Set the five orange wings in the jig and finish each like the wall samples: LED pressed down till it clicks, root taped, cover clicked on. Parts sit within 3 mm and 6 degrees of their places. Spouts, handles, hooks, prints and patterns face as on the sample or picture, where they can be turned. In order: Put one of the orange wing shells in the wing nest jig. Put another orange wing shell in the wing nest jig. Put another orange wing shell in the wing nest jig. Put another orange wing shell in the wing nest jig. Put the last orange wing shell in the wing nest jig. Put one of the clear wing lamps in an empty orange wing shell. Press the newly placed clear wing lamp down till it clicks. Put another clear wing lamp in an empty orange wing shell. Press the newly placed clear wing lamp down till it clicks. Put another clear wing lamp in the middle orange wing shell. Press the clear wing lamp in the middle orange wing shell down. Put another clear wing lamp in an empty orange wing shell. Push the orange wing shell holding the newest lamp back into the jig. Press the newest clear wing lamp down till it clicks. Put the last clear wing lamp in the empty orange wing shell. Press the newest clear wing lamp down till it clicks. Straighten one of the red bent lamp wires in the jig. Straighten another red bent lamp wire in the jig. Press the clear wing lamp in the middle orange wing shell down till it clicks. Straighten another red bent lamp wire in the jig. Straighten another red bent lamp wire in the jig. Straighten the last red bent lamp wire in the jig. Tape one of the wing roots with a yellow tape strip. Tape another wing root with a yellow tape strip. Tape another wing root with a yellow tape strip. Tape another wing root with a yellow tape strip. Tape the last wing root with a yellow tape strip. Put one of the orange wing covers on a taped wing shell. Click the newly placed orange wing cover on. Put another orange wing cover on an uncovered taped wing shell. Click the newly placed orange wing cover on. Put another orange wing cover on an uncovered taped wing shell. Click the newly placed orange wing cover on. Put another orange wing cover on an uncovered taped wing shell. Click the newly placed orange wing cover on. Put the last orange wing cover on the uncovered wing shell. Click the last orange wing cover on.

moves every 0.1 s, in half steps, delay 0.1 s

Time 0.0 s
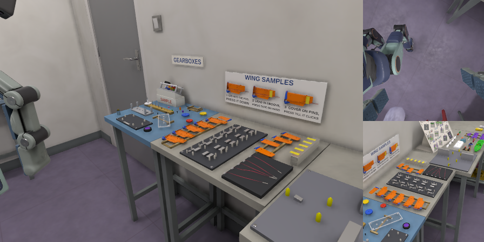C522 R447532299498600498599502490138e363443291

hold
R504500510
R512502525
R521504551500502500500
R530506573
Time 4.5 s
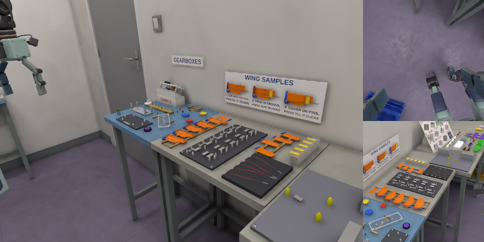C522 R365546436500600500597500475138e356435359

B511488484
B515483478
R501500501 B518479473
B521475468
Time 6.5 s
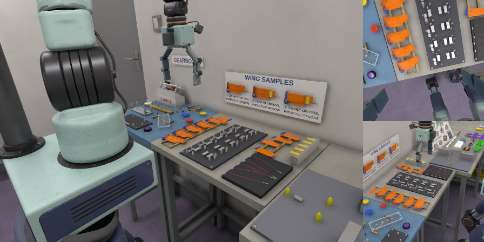C522 R502546441500600500569500427138e452435380

B507492489
hold
hold
hold
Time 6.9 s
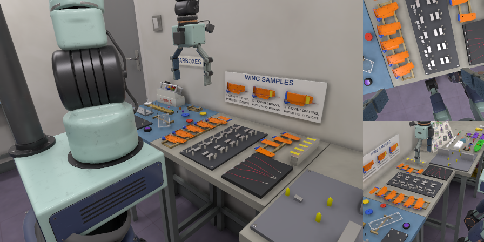C522 R508546439500600500567500426138e458435380

hold
hold
R500502500
R500510500e500510500
R500524500e500524500
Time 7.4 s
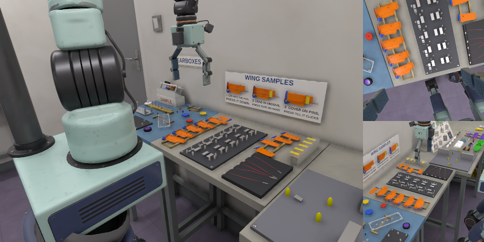C522 R508546440500600500567500426138e458435380

R500536500e500536500
R500546500e500542503
R500550500e500544506
R500546500e500542503
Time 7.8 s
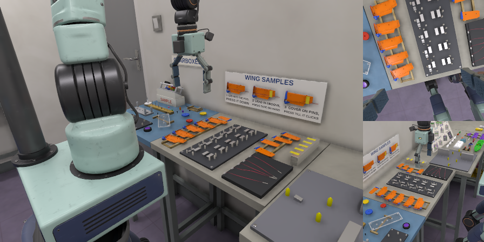C522 R508554439500600500567500426138e458442380

R500540500e500540500
R500540500e500540500
R500540500e500540500
R500542500e500540500
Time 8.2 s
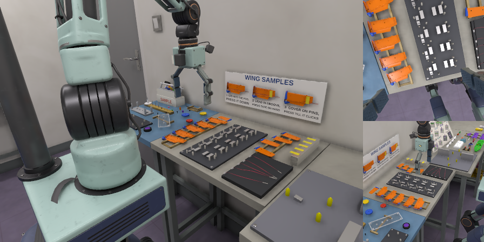C522 R508563440500600500567500426138e458451381

R499540499e500540500
R499536499e500538497
R500538500e501540499
R500540500e500542500
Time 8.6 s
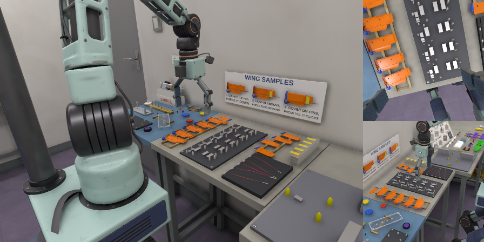C522 R508572439500600500567500426138e458460381

R500542500e500542500
R500540500e500540500
R500536500e500538497
R500528500e501538493
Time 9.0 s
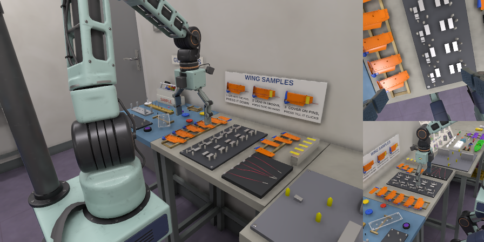C522 R508581439500600500567500426138e458469381

R500514500e501524493
hold
hold
hold
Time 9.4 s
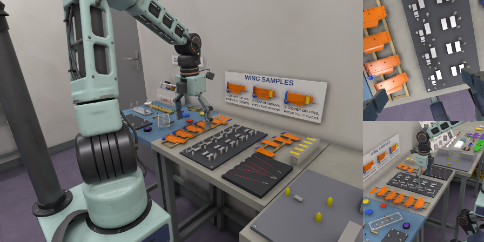C522 R508585439500600500567500426138e458474380

hold
hold
R497502503500506500460
R494504506500512500460
R490506507500522500460
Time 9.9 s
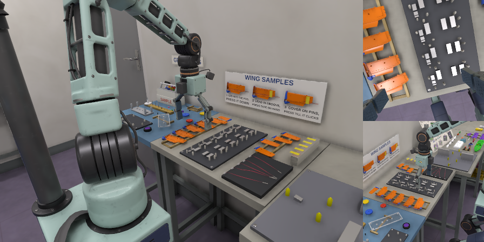C522 R507585440500600500566500424138e458474380

R487508510500530500460
R486508512500532500460
R486508512500534500460
R486510512500536500460
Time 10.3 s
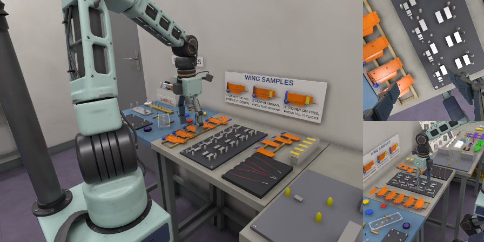C522 R505586442500600500549500413093e455475382

R485510513500536500470
R485510513500536500500
R485508510501536501500
R485508510500536500500e478510515
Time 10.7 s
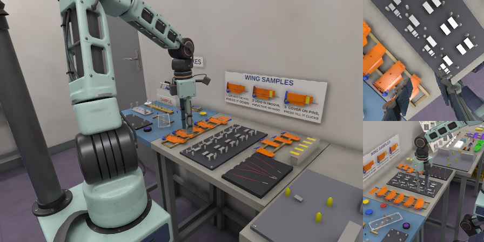C522 R502588444500600499523499403049e452477385

R483508512500534500500e476512516
R485510513500534500500
R486510512500536500500
R485510510500536500500
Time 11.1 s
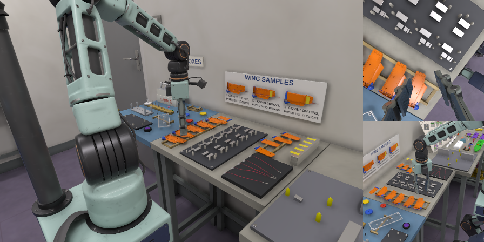C522 R498590447500600499496499400049e448479388

R483508512500536500500
R486508512501536501500
R486508512501534501500
R483508512500534500500
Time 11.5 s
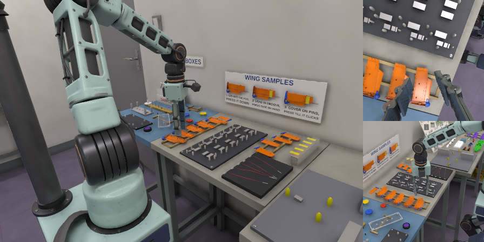C522 R495592449500600499469499405049e444481391

R483510512500536500500
R486510512500534500500e476516516
R487508510500530500500e478516515
R490506510500524500500e483510509
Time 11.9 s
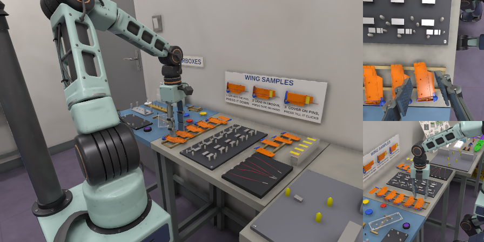C522 R491594452499600499445499417049e439484395

R494502506500516500500e490506504
Re496502501
R499502499
R500502500
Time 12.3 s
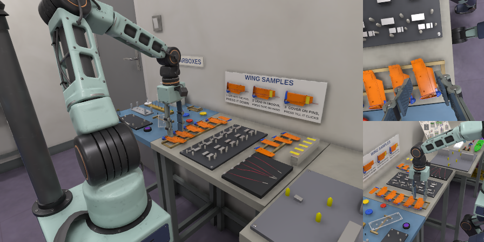C522 R490595453500600499435499424049e437486396

hold
R499500499
R489506492
R477512483500502500500
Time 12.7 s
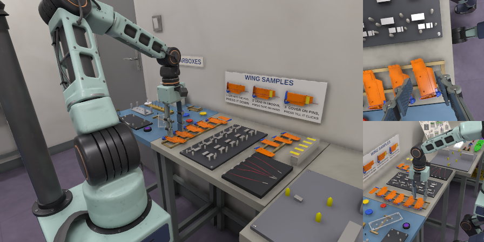C522 R490595453499600499435499424049e437486396

R470518476
R470522476
R480522486499500501500
R491520494
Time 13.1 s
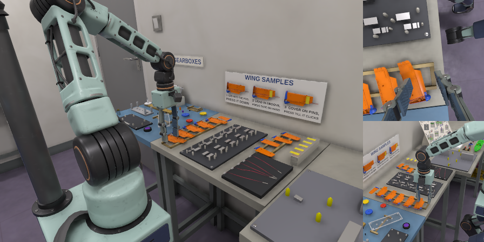C522 R484599448500600499434499425049e434484392

R497516497
R497508494
R494504492
R493502490
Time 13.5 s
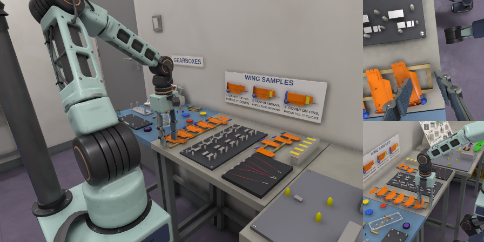C522 R483602448499600499434499425049e434485393

R494494492
R497486494
R500488500
hold
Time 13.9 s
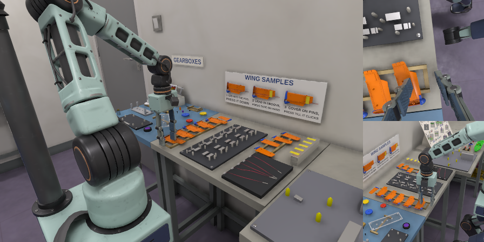C522 R482600446499600499434498425049e434484390

hold
hold
R513492510
R526482517501500499500
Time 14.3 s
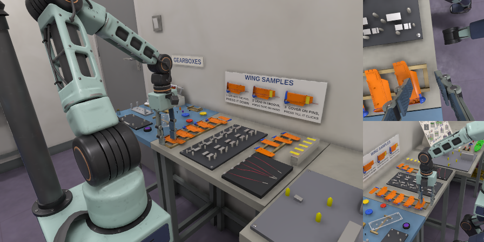C522 R482600446499600498434498425049e434484390

R531480519
R527482518e506508517
R517490514
hold
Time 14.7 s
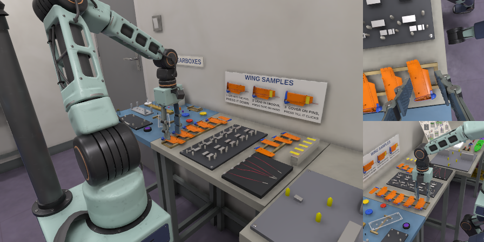C522 R488596450499600499434499425049e436485393

hold
hold
R499512501500502500500
R497522506500506500500
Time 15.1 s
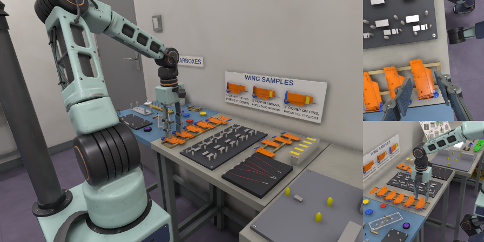C522 R488596451500600499434499425049e436485394

R497526509500508500500
R497524506
R499522501500502500500
R500518500
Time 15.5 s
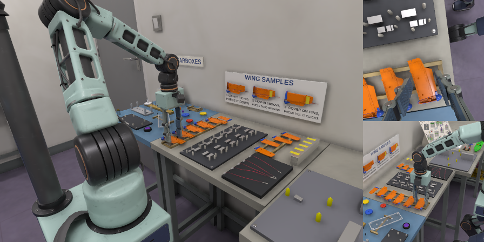C522 R488601452499600499431499428049e435488398

R501510501
hold
hold
R499500499500500500491
hold
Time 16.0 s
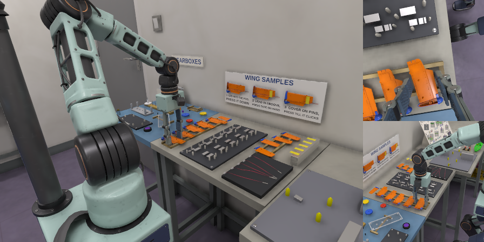C522 R488603452500600499431499428049e435488399

R500500500
hold
hold
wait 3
R500484500
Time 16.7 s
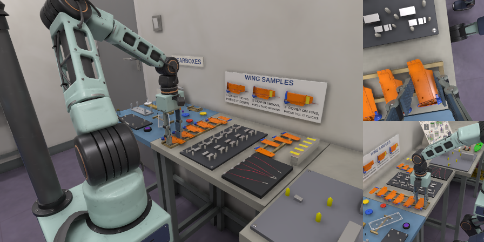C522 R488603452500600499431499428042e435488399

R503468497
R515460481500502500500
R532460461500506500500
R549474441500508500500e519476471
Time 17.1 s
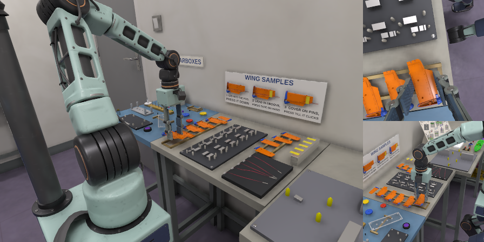C522 R490596449500600499430499429042e436486395

R560490430500508500500e524480478
R564498425500510500500
R561500425500510500500
R560502430499508499500
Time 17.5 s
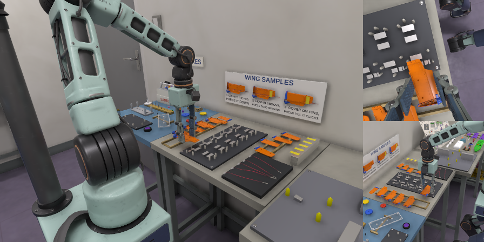C522 R503594434499600500425499434042e442480389

R554504438499508499500
R537512456
R521518473
R510512490
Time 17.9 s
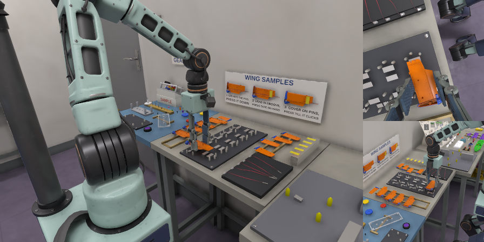C522 R513596423499600500422499437042e448478387

hold
R500500500
hold
R500502500
R501510501
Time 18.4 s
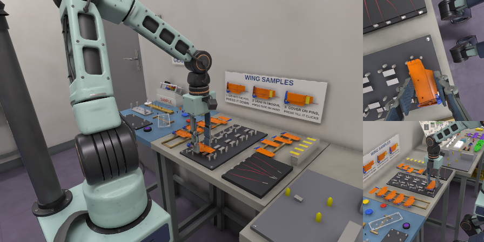C522 R514597422500600499422499437042e449478388

R501520501
R501520501
R500516503501500499500
hold
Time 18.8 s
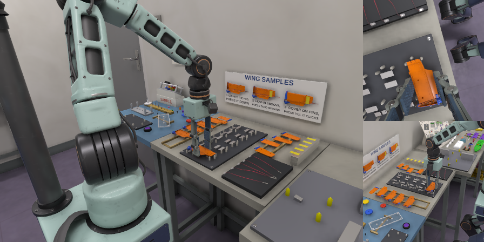C522 R514600422500600499422499437042e450479390

R500502500
hold
hold
R500500500500500500507
hold
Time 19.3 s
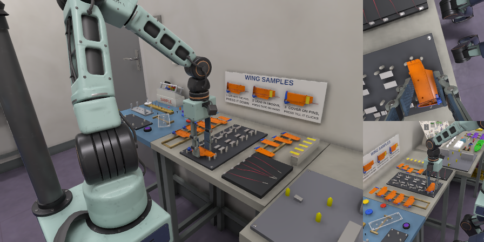C522 R514601422500600500422500437042e450480391

hold
hold
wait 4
R500484500
R497470506
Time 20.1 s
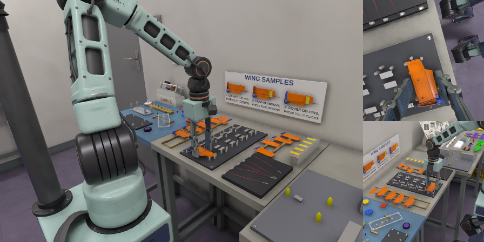C522 R514601422500600500422500437049e450480391

R489466531500498500500
R480472558500496500500
R474486578499494501500
R469498590e480530550
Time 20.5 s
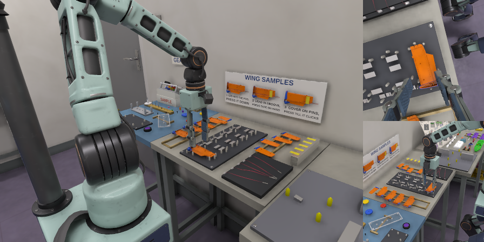C522 R511594431500600500424500435049e447479389

R469504595501496501500e478534551
R468504594501494501500
R470504588501494501500
R473504582503494500500
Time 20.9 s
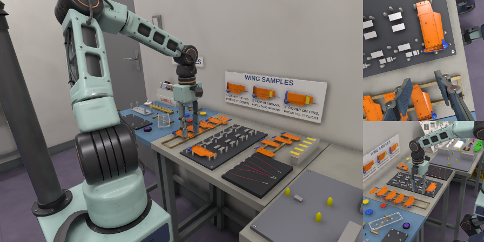C522 R504595451499600499426499433049e443487400

R480504561
R487502540
R495500520
hold
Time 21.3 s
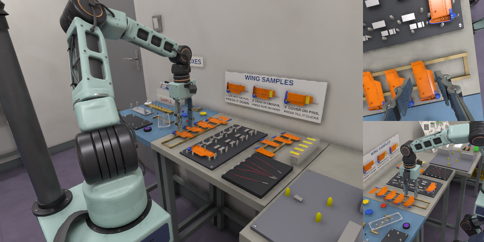C522 R500595463500600499428499431049e442492407

R500500500500498500500
hold
R500502500500500500500
R497510503500504500500
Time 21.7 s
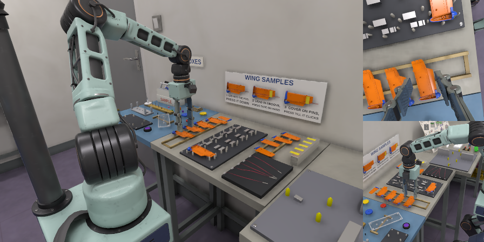C522 R500595464500600499428499430049e442492407

R494520503
R493526504500504500500
R494526503500504500500
R497524503
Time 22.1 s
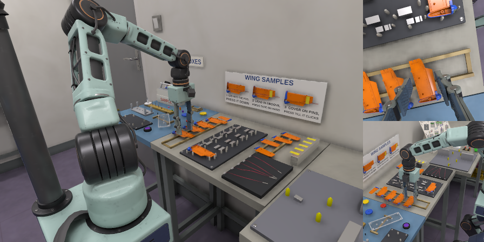C522 R498600464499600499426499433049e441494409

R499520501
hold
hold
hold
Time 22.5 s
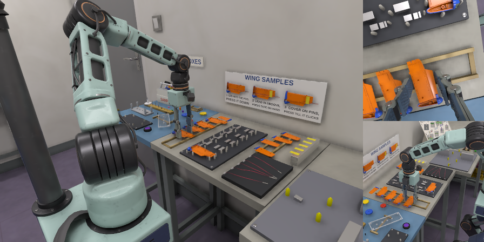C522 R498603464500600499426499433049e441495410

R500500500500500500491
hold
hold
hold
hold
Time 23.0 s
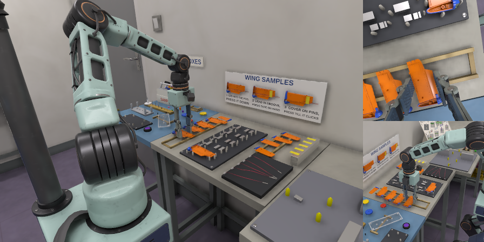C522 R498603464500600499426499433042e441495410

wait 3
R501484499
R504468496
R518458478500502500500e501484482
R536460457
R550474437500504500500
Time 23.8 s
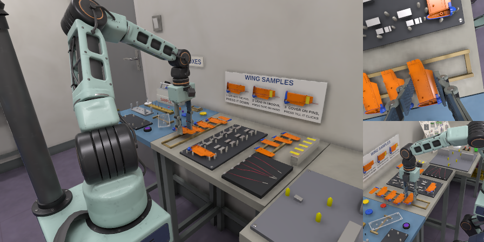C522 R500597463500600499425499433042e441493407

R562490427500504500500
R567498423499504501500
R565500421499504501500
R561500425e530488490
